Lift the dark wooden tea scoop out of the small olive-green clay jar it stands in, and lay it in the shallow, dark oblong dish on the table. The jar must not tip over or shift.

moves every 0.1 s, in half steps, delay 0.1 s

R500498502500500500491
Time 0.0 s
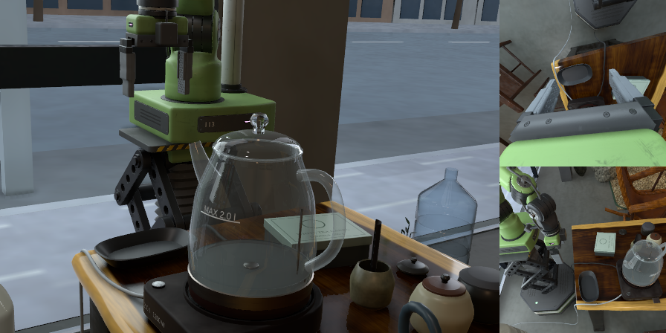C515 R461543521500600500584500555094e467452577

R513502495496502498500
R532510483490504495483
R560520468483506492500
R589530453475508489478
R608536445469510487500
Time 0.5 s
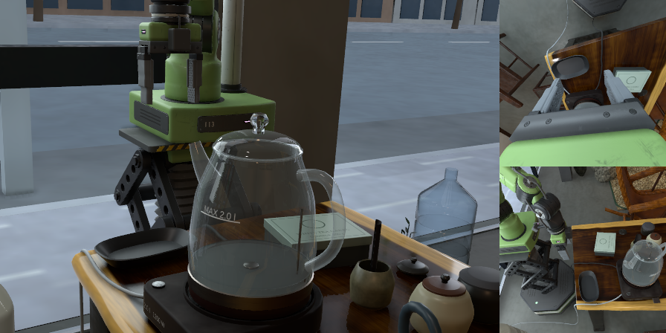C515 R471547516504600491586501552070e468452576

R614536443467510487492
R614532443467510485500
R614530445467510485491
R614532445467510487500
R614532443467510487492
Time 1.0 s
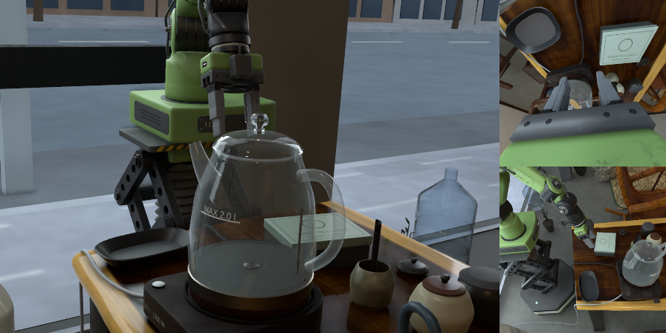C515 R501556500514592463590504543051e477458569

R612532441467510485500
R611532439465510484500
R607536436465512484500
R605536434465512484500
R593536435465510486500
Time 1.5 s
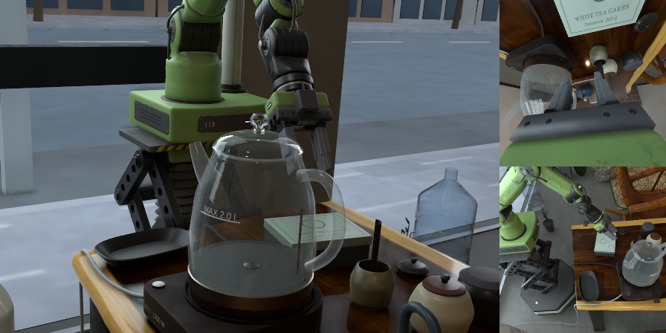C515 R530566484519575437595502532043e494472560

R579534438469510487500
R555526451475508489500
R533516467483504492500
R514506481488502497500
R503500492
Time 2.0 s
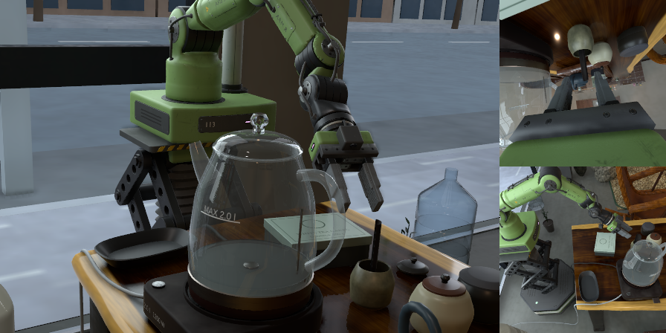C515 R546574471521558422597500526043e509492555

hold
hold
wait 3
R496496500
hold
R496496502
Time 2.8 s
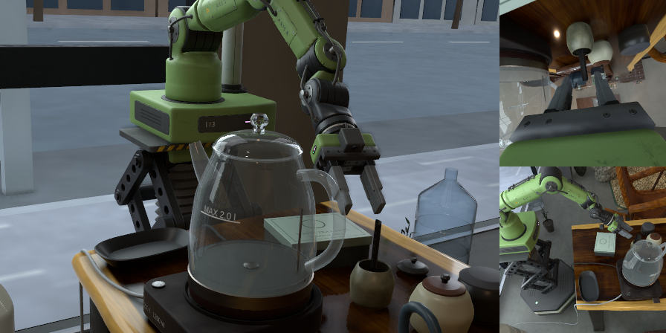C515 R547574470521557421597501525043e510494555

R498496502
hold
R500500498500502498500
R505512486500504498500
R511526473500508500500
R514536459500510500500
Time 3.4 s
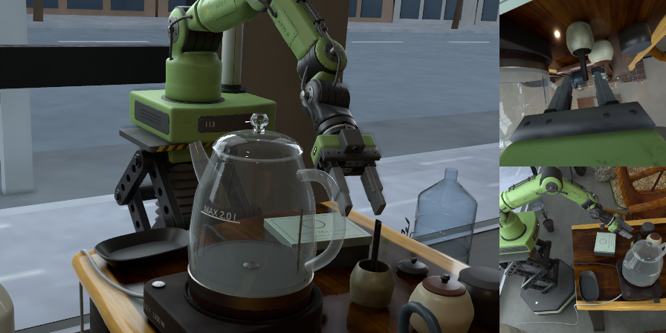C515 R547575469520557420597500524043e510496554

R514538457500512500500
R507528467500510500500
R504514480500506500500
R499502490
hold
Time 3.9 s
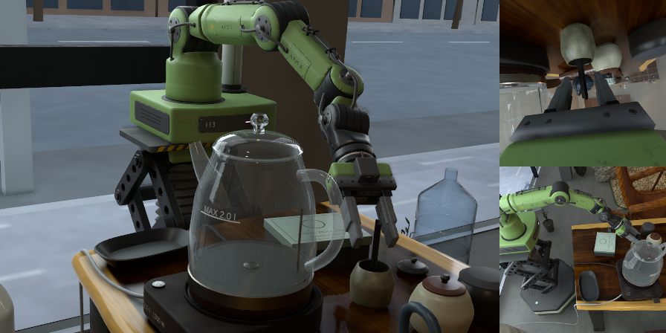C515 R550583460513558419599500516043e515513553

hold
R498498502500500498460
R498498502500500498460
R498496502500500500460
hold
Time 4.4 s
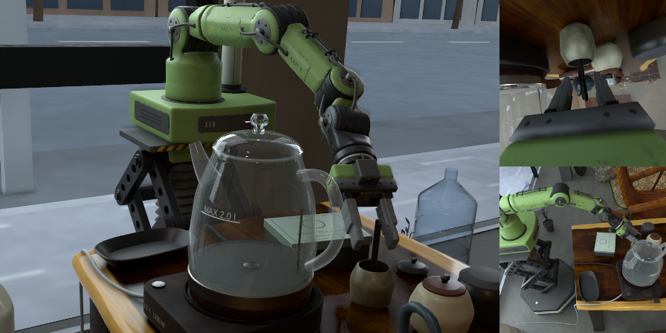C515 R550584460513558419599499515035e515514553

R498496502500500500472
hold
hold
hold
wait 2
R498484500
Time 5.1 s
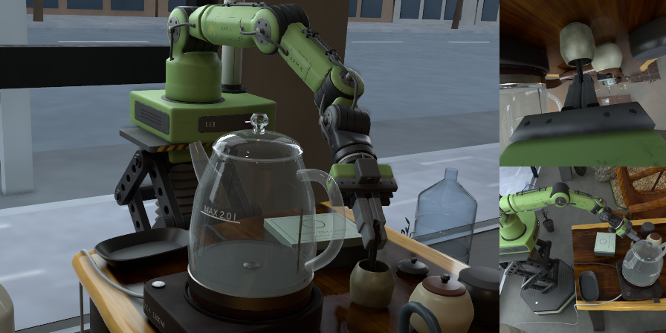C515 R550584460513558419599500515006e515514553

R498468500
R496450502
R496438502
R496430502
R498430502
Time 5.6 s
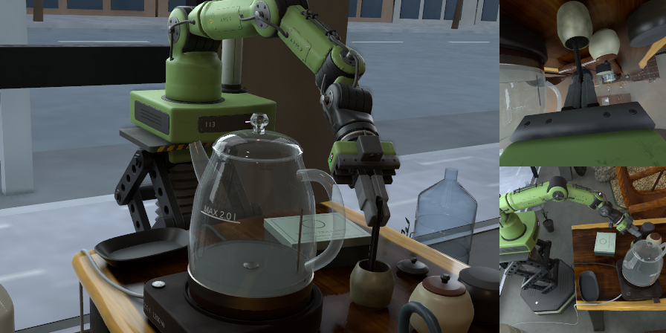C515 R550573460513558419599500516006e514506553

R498442502
R498460502
R498480500
R498492500
hold
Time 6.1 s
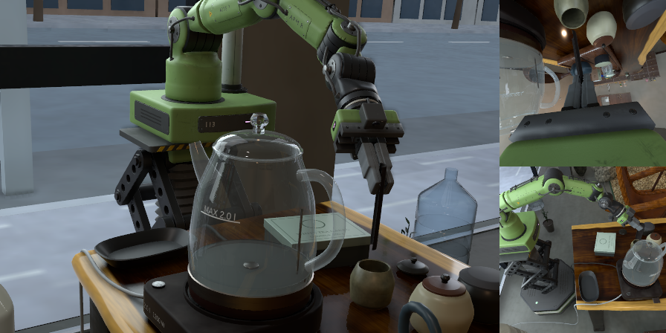C515 R550562460513558419599500515006e513498555

hold
R485498511501492508500
R468498523502484518500
R442500538505474531500
R427504549508466541500
R414508552509462547500
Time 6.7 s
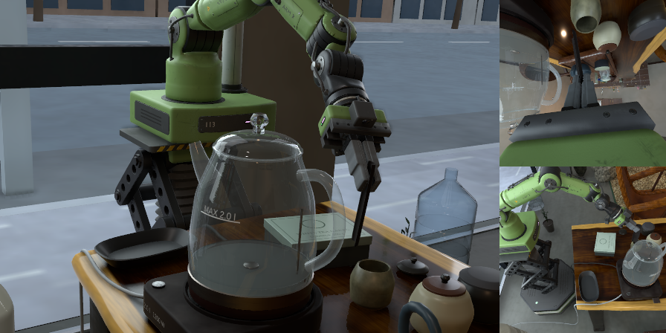C515 R544563464514561422596512526006e509490556

R410510551511460547500e457446508
R409514549511460547500e459456506
R407516547509460547500e465462509
R405518545509460549500e471470507
R405518545509462547500
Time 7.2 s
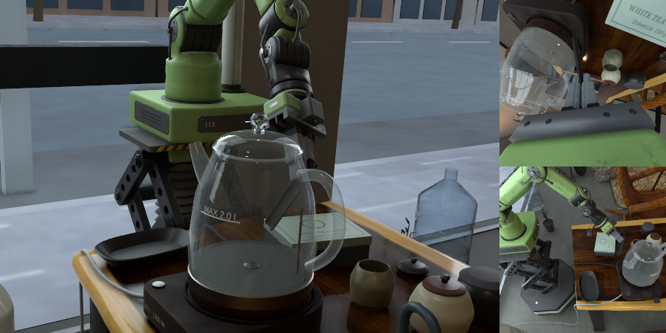C515 R521566477511572432568545559006e499476559

R405522541509462547500
R406524539509460547500
R408528537509460549500
R410530535509460547500
R414534532509462547500
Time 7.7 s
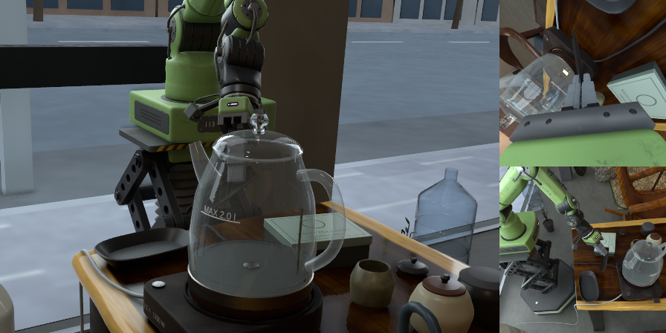C515 R497573488501580441518558579006e494472559

R417538528509462547500
R421542526509460549500
R425542525509460547500
R438542520508464543500
R450538515506470537500
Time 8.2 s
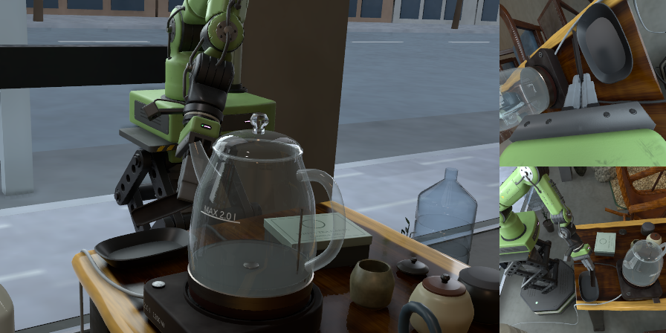C515 R475584495486583445465547581006e493477555

R467528509503478526500
R479516506502488516500
R489506505501494508500
hold
hold
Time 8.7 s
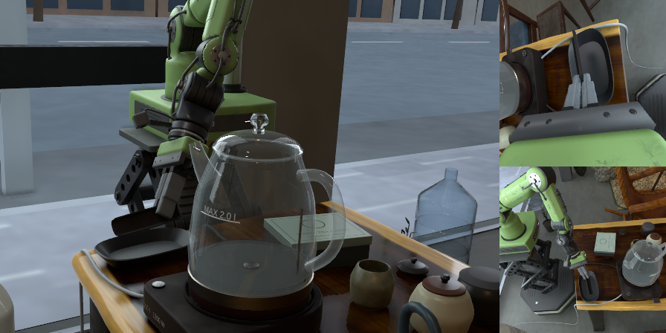C515 R467591497477581445442534574006e496484552

hold
hold
hold
R502498500
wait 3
R500516504
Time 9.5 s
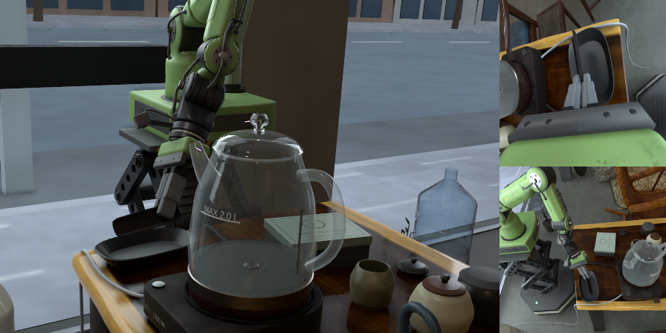C515 R468591497478581445442534574006e496484552

R500534504
R500542502
R498540502
R498532502
R500520502
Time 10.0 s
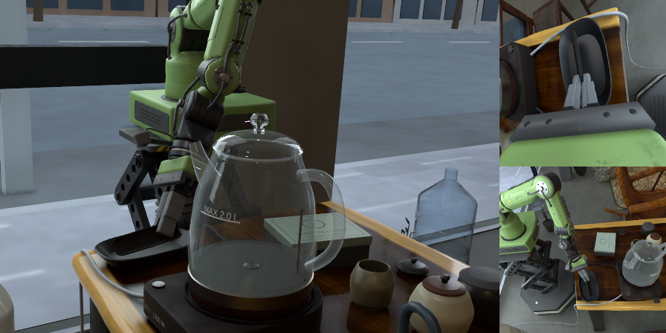C515 R468600497477581445442534574006e497492549

hold
R500500502
hold
hold
R500498502500502500513
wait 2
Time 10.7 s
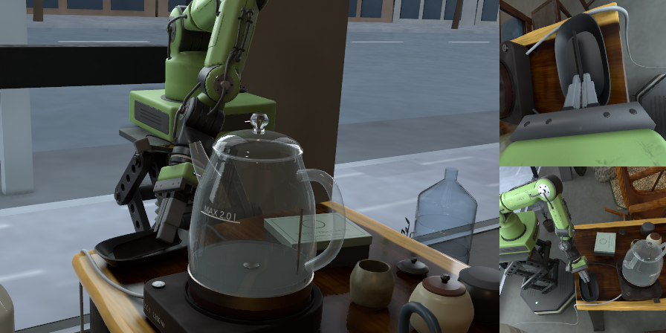C515 R468602498477581445443534574006e498495548

hold
hold
hold
R498492500500498500507
R498486500
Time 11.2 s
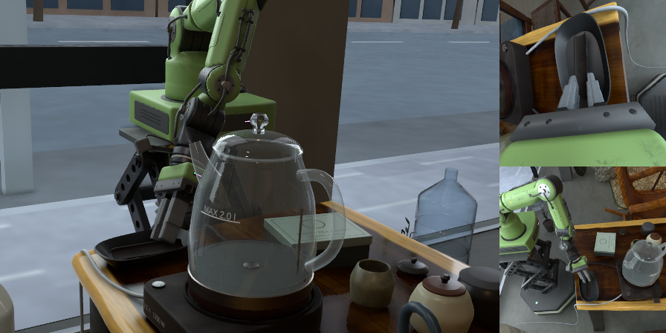C515 R468602498477581445443534574025e498495548

R498470502498500500509
R500452502
R500432502
R498416500
R498414502
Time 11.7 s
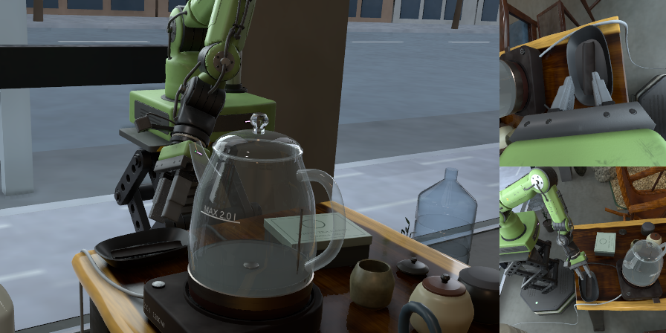C515 R468590498477580445442535574035e497486551

R498426502
R498450502
R498476500
hold
hold
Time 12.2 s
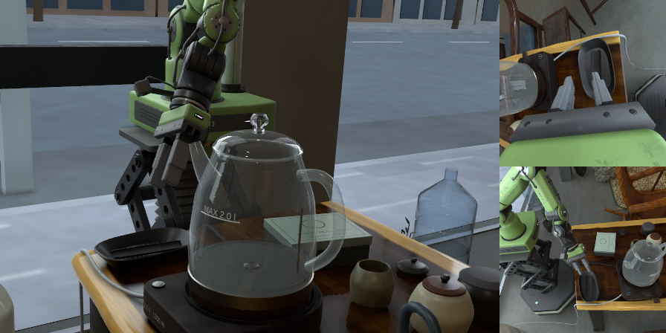C515 R468577498477580445442535574035e494473559

hold
hold
hold
hold
hold
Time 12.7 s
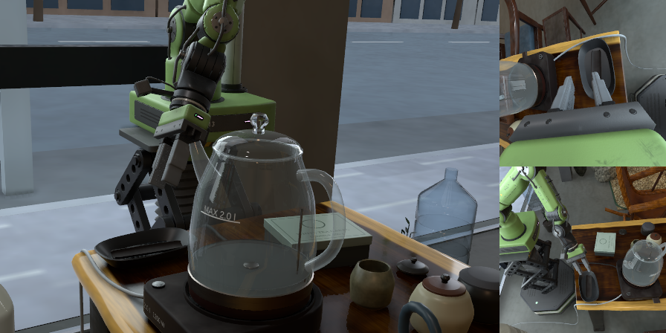C515 R468577498477580445442535574035e494473559

hold
hold
hold
hold
hold
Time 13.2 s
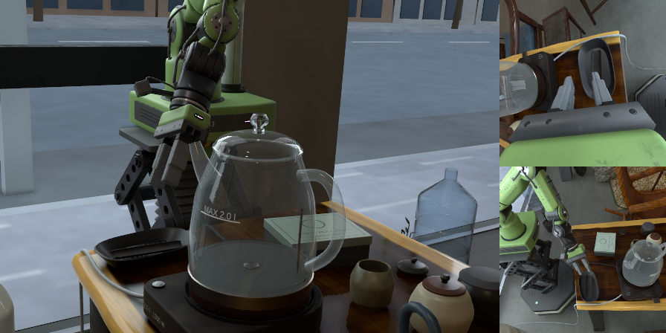C515 R468577498477580445442535574035e494473559

done
